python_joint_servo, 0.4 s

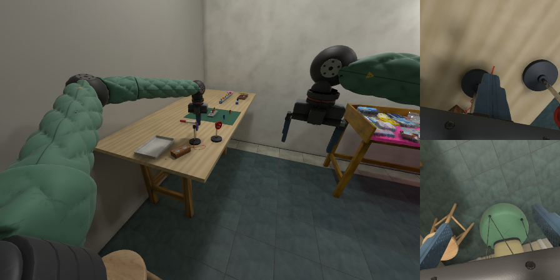R joints 104 30 -84 112 -74 97 -96, 642 10 260, 0 0 -100, 0 -100 0, 110. L joints 112 55 -120 76 105 -81 38, 886 567 102, 0 0 -100, 38 -93 0, 0. Torso joints 527. Camera 141 50 510, 74 44 -51, 51 -86 0
right.servo_j([1.823, 0.523, -1.468, 1.957, -1.289, 1.695, -1.679])
right.gripper.move(0.110)
left.servo_j([1.950, 0.960, -2.097, 1.318, 1.827, -1.419, 0.668])
left.gripper.move(0.000)
torso.move(0.527)

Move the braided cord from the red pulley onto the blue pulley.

left.servo_j([1.909, 0.948, -2.098, 1.293, 1.824, -1.383, 0.655])
